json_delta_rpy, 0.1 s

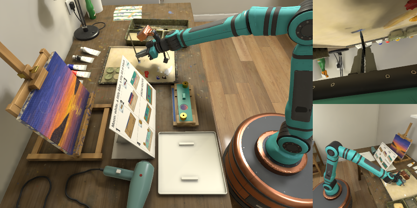R 745 -559 57, 83 -31 -47, 35 94 0, 6. Base. Camera 811 361 763, -10 -62 -78, -98 21 -4

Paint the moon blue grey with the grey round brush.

{"arm": {"position": {"x": -0.7, "y": -1.0, "z": -0.1}, "grip": 0.00}}
